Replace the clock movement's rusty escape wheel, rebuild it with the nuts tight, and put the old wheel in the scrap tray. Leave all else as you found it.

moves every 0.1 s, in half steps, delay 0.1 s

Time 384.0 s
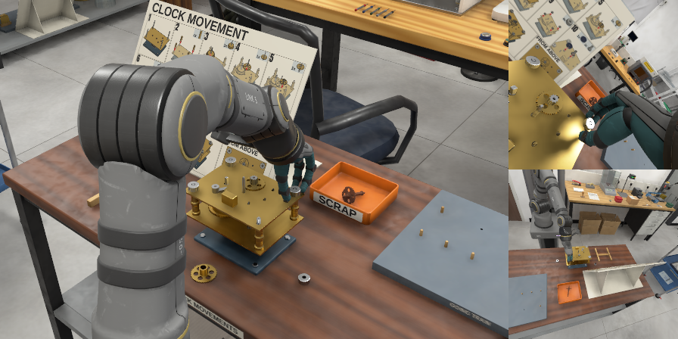C535 R518646447499600499556501583022t512522605i520557605m505557605e482563359

R504498501502408499500
R503498501503402501500
R503496503503392503500
R501496504501380504500i500500501
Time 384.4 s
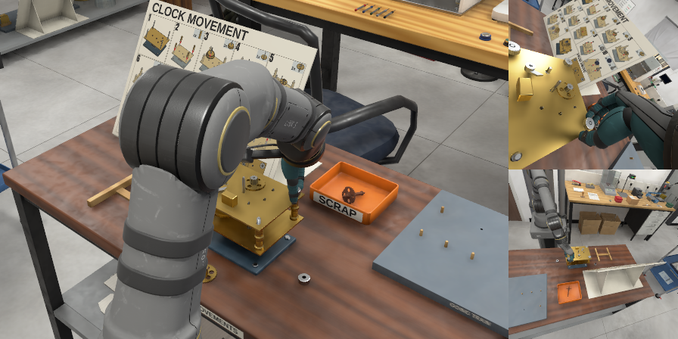C535 R519646446501600498506501600022t512522605i520557605m505557605e491564357

R503496503501370504500
R503498501501364504500
R504498501501362504500
R506500500501364504500i500500499
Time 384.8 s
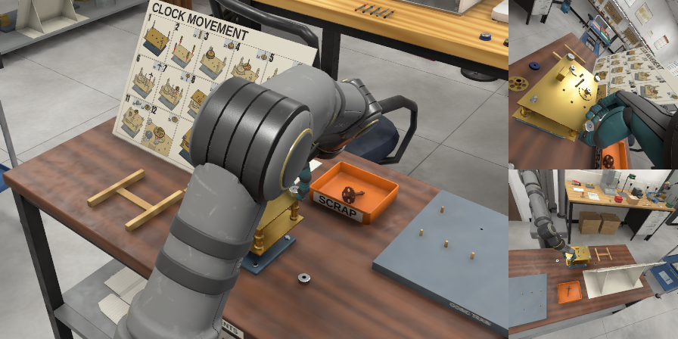C535 R518646447501600499438501579022t512522605i520557606m505557605e504571363

R506500500499364503500
R504500499499364503500
R504500499498386501500t500506500i500496500m500496500
R501500497498428501500
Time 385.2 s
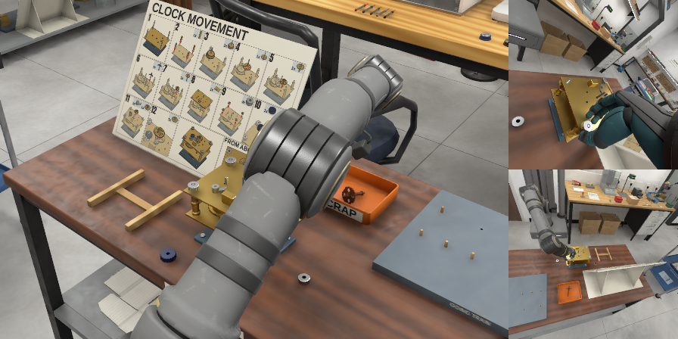C535 R519646447500600501400500510022t512522605i520557605m505557605e514587377

R501500497t500506500i500496500m500496500
Rt500501499i500495500m500495500
hold
Ri500495500m500501500
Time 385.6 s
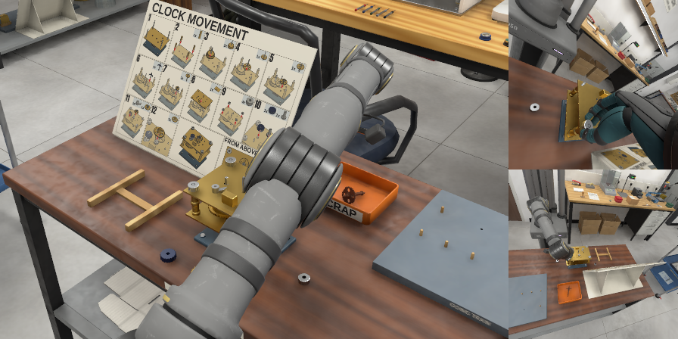C535 R519646447500600500402500478014t512525605i520552605m505552605e513595384

R502500499500500500500t501508498i500499499m500499499
Rt501513497i499498498m500497498
Rm500496498
R499498498500504500500i499496499
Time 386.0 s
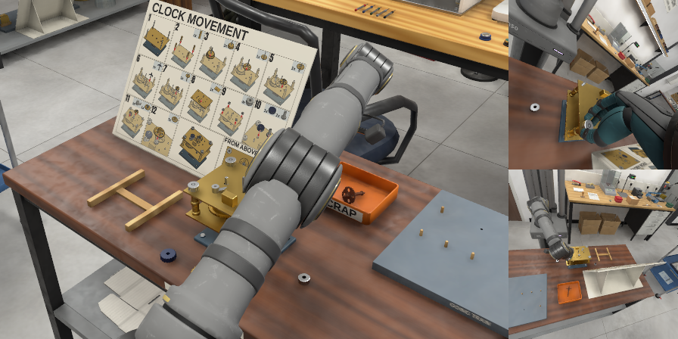C535 R519646447500600500402500478012t513527604i520551605m505552605e513596385

R499498498500538500500
R499498498500578500500
R499498498500610500500m500496499e491402419
R499498498502624499500
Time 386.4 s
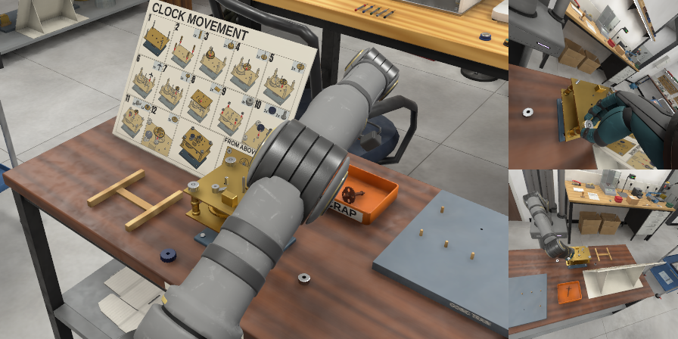C535 R519646447500600500400500504012t512527604i520550605m505552605e514591380

R499498498502630499500
R499498498502630499500t502512497m499494498
R501500497500630500500t502514496i499496498
R502500499500628500500i499495498m499493497
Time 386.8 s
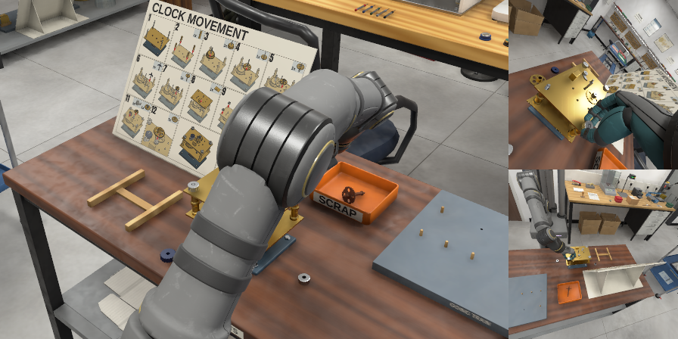C535 R519646447500600500430500572011t512527604i520550605m505552605e508574366

R502500499502626499500m500493497
R501500497502620499500
R501500497502610499500
R501500497502598499500
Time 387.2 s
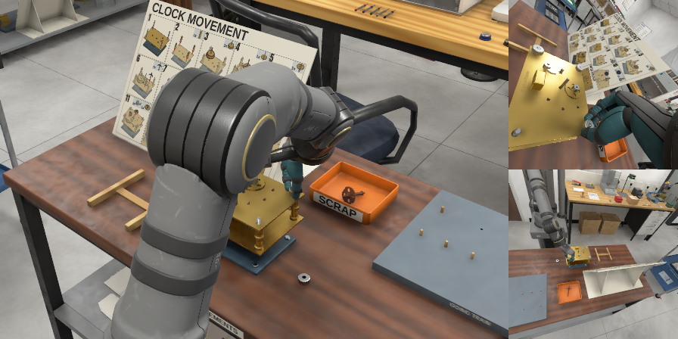C535 R519646447500600499496501600011t512529604i520551605m505553605e495565358

R502500499502588499500
R502500499500584500500
R502500499499586498500
R504498499499588498500t502511496m499490496
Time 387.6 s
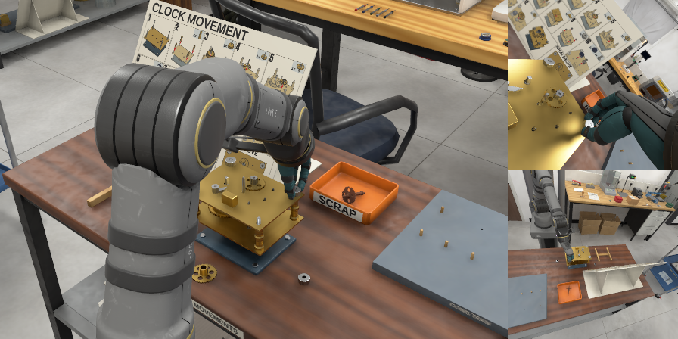C535 R518646447498600500547500588011t512529604i520551605m506553606e485563357

R504498499499600496500
R506498498499610496500
R504498499498594494500
R504498499498558494500
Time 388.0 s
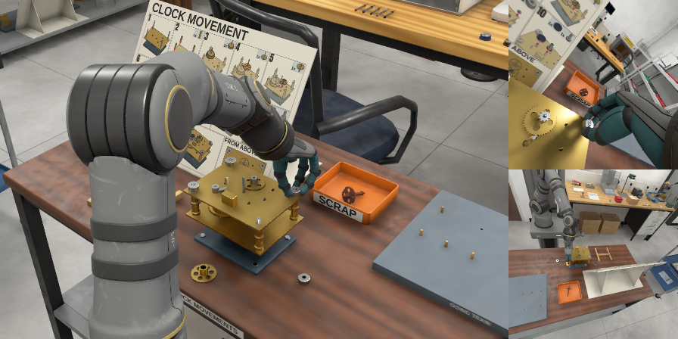C535 R518646447498600501588501548010t511529604i521551605m505552605e477564363

hold
hold
hold
R505498496500540500500
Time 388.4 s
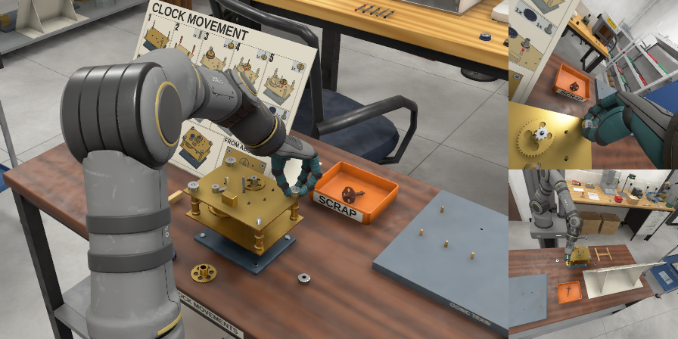C535 R518646447500600501595500532010t511529604i521551605m505552605e475566367

R505498496500580500500t505517494i498490497m500489495
R504498499497612499500t506520492i497489496m500489494
R503498497497616499500
R501498497497584499500t507521492
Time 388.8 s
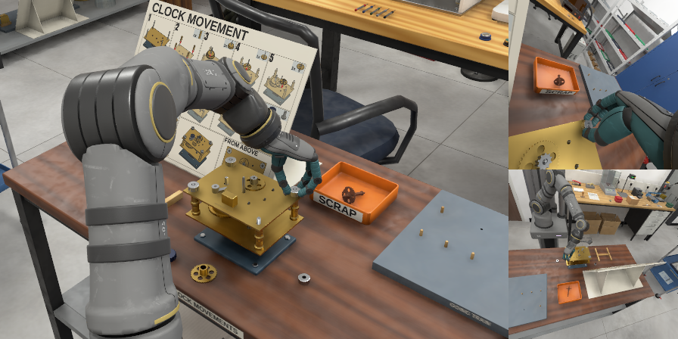C535 R519646448500600501599500488009t510529604i521550605m505551605e472571374

R501498496500546500500
R501498497500516500500t509521492
hold
R502498499
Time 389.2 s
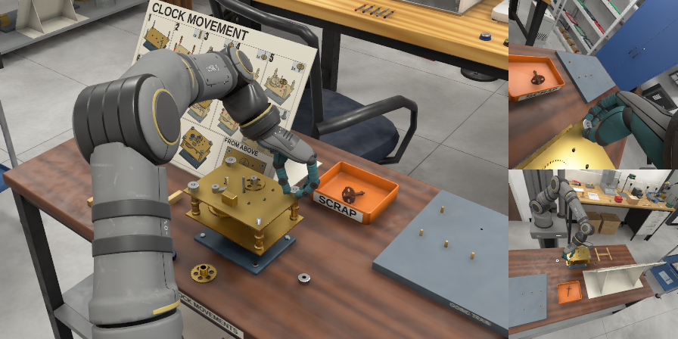C535 R519646447500600500592500461009t509529604i520550605m505550604e472577382

hold
R502498499500518500500t510521491i498489495m499491496
R502498499500552500500
R502498499500584500500
R504498501500602500500
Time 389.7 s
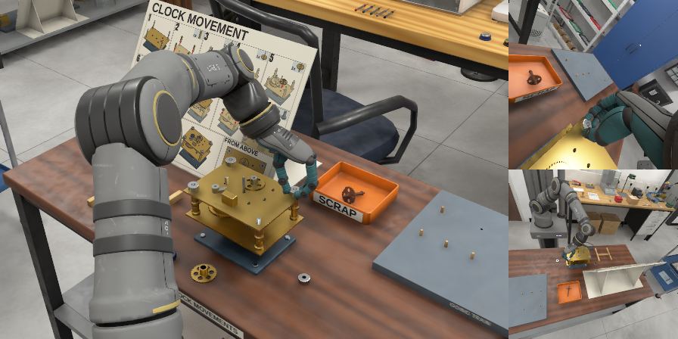C535 R519646447500600500587500452008t509529604i520551605m504548603e472580385

R504498501500588500500t512520492i498487495m500494498
R504498499500554500500
R506498500500524500500
Rt514518492i497486494m501499499
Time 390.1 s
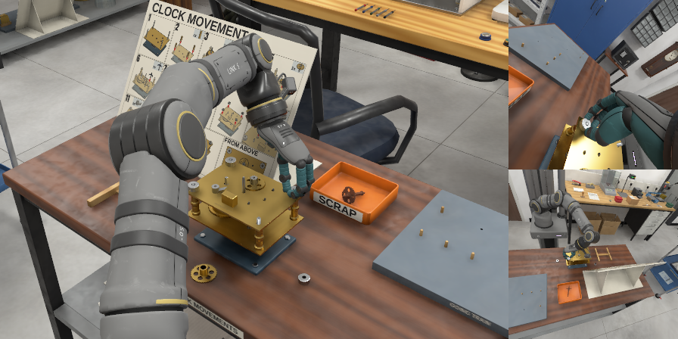C535 R518646447500600500554499416003t507532603i521551605m504544602e477591394

Rt507520492i497488496m501497498
hold
R502500499
hold
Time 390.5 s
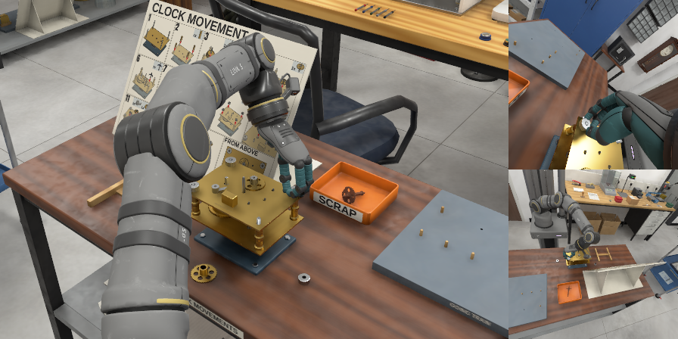C535 R518646447500600499551499414000t505536601i520551605m505543602e478592394

R504502501
R504502501
R502500499
hold
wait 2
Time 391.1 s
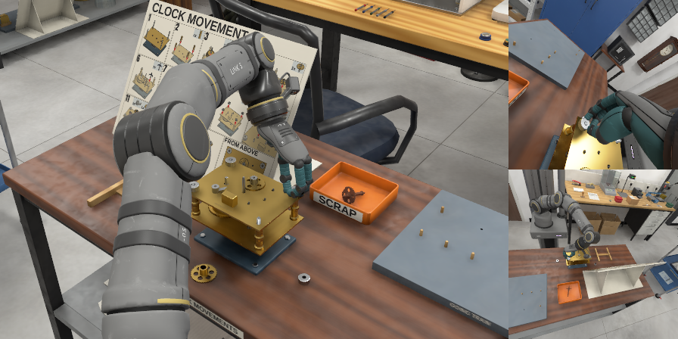C535 R518646447500600500551499414000t506537602i520551605m506545602e478591394

R502500499
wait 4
R507500502t508514494i498488496m499496498
R509500503500494500500t507504499i499494498m500501501
R509502503500462500500t507491502i500502499m500508502
R507502502500424500500t506486503i500505500m500511503
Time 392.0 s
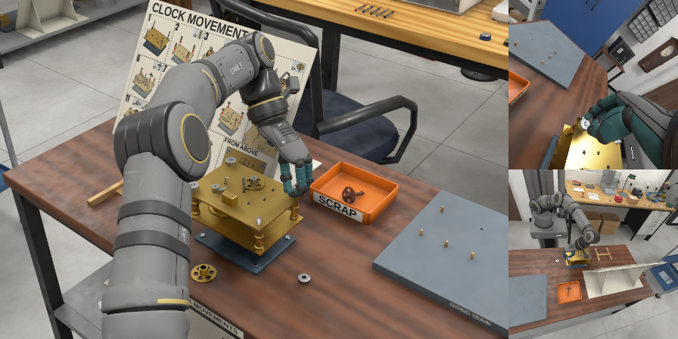C535 R518645447500600499553499415000t506536602i520552605m505546603e478592394

R507502502500396500500t507485503i499505500m500512503
R506502500500384500500t507487502m500510502
R501500497500380500500i500501500m500503500
R497500499500380500500t501500500m500499500
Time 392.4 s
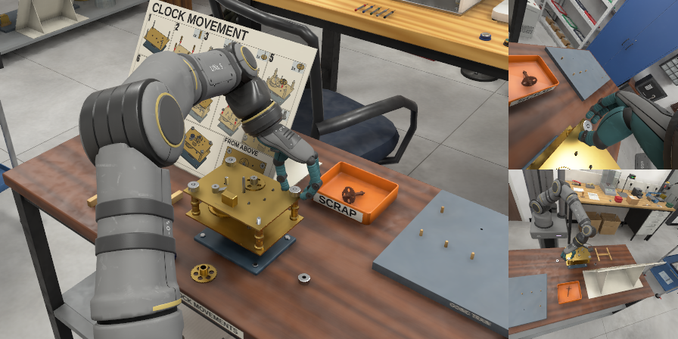C535 R519646447500600500591500458025t514520605i520557605m505558605e472580385

R497500499500380500500t499503500
R499500498500388500500t498506500i500498500m500498500
R499498498500420500500t499506500i500495500m500495500
Rt499506500m500495500
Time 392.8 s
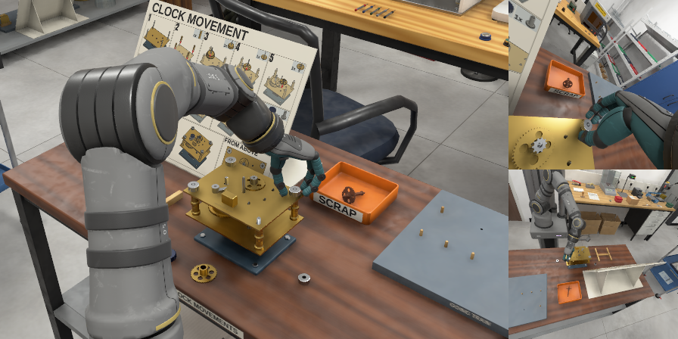C535 R519646447500600500597500524021t513523605i520556605m505556605e473568371

Rt500505500i500495500m500495500
Rt500505500i499500500
R502500499501500502500t500505498i499497499m500498499
Rt501513495i499493498m500494497
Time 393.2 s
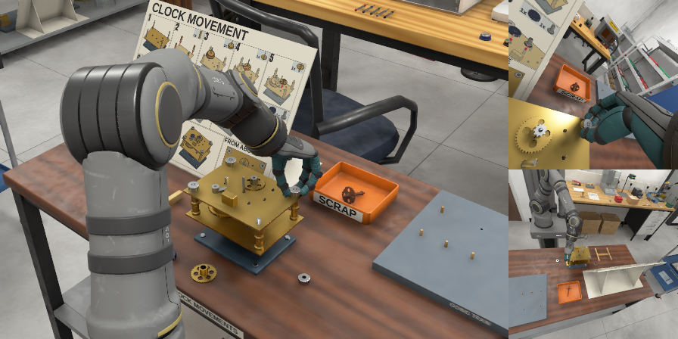C535 R519646447501600500594499535014t513527605i520553606m505552606e475566367

Rt502519492i499489496m499490495
Rt502515494i499491497m499492496
R502498499500520500500t502515495
R502498499500558500500m500493497
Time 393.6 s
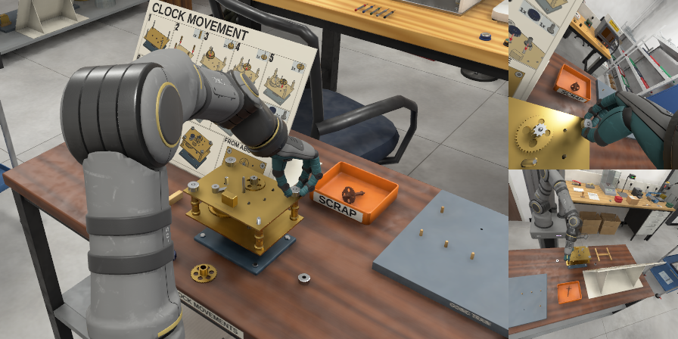C535 R519646447500600500594500535010t512529604i521552605m505550604e475566367

R503498501500592500500t503515495m500495498
R503498501500612500500t504515495
R502498499499596498500t505518494i498491497m500494498
R501498497499560498500t506519493m500493497
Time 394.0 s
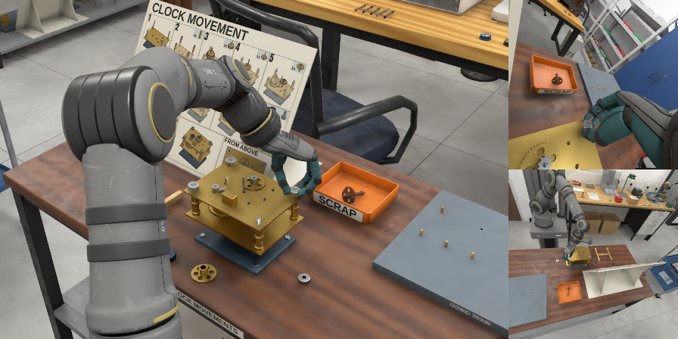C535 R519646448500600500599500485009t510529604i521551605m505550604e472572375

Rt508520492i497491497m500491496
R501498497500508500500t509521491i497490496
Rt509518493i498490497m500493497
Rt508515495i498491497m500495498
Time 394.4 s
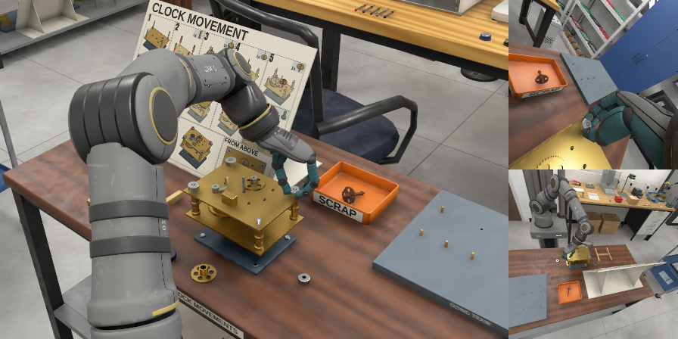C535 R519646447500600499594499467008t509529604i520551605m505550604e471576381

Rt508519493i498489496m500493497
Rt508521491i497488495m499492496
Rt509521491
hold
Rm500494497
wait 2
Rt505511497i498493498m500497499
Rt499500500i500499500m499500500
Rt500499500i500501500m500501500
Rt500499500i500502500m500502500
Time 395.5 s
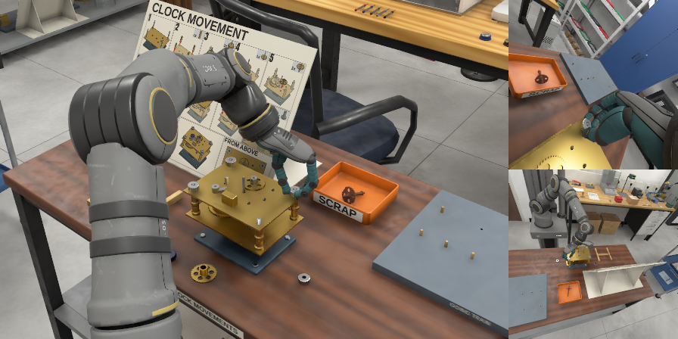C535 R519646447500600499594499467010t509528604i520552605m504548604e471576381

Rt501499500i500502500m500503500
Rt501498500i500503500m500503500
Rt502493500i500505500m501507501
Rt503493500i500503500m501508501
Rt503495500m501505501
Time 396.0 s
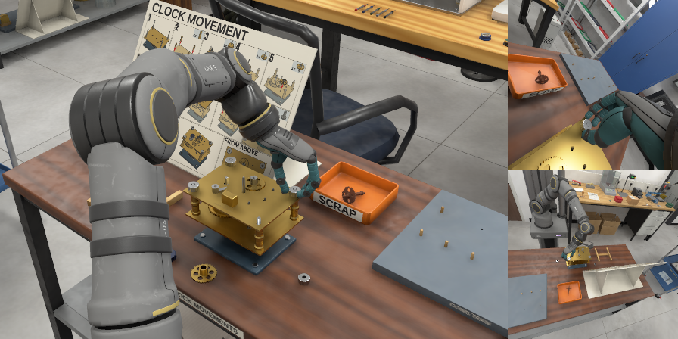C535 R519646447500600500594499467017t510525604i521556605m504553604e471576381

hold
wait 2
Rt500502500i499498500m500499500
R502500499500494500500t501509499i499495499m500496499
R502500499500460500500t500502500i500498500m500499500
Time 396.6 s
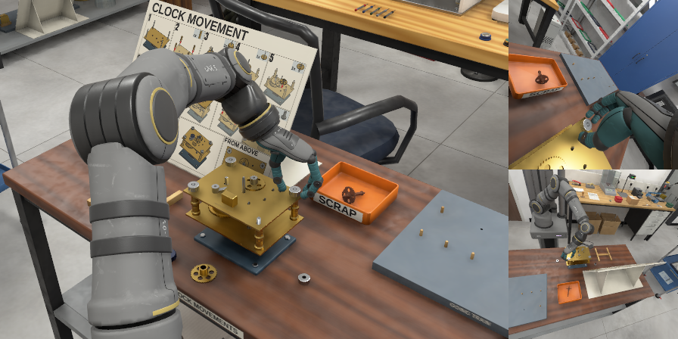C535 R519646447500600500594499467023t513521604i520557605m505557605e471576381

R502500499501424502500t501509498i499495499m500495499
R501498497501396502500t500497501i500502501m500501501
R501498496500392500500i500498501m500499501
R501498497502420499500i501501500m500496501
